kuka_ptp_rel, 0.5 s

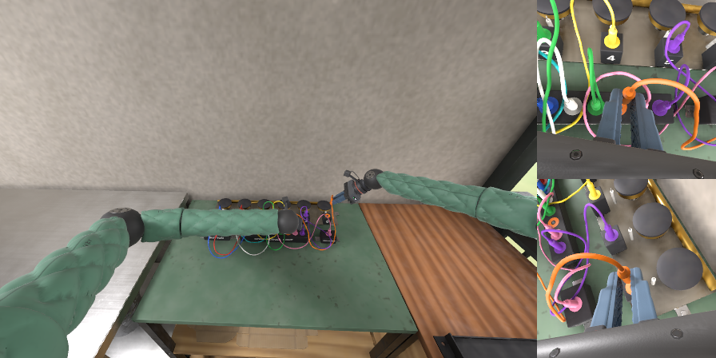R joints 76 49 -97 78 127 -47 -72, 906 -291 154, 14 66 -74, 98 -21 0, 11. L joints 64 25 -92 104 21 -72 80, 786 -69 125, 66 -12 -74, -18 -98 0, 11. Torso joints 883. Base. Camera 157 0 813, 81 3 -58, 3 -100 0

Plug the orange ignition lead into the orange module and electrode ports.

R: PTP_REL {A1 -3.78, A2 -2.07, A3 0.75, A4 -3.78, A5 0.89, A6 1.17, A7 -3.70}
R: GRIP(0.0)
L: PTP_REL {A1 -2.06, A2 -0.57, A3 -0.79, A4 -2.62, A5 -2.32, A6 2.27, A7 0.54}
L: GRIP(0.0)
SET_base({forward 0.1, left 0.0, turn_left 0.05})
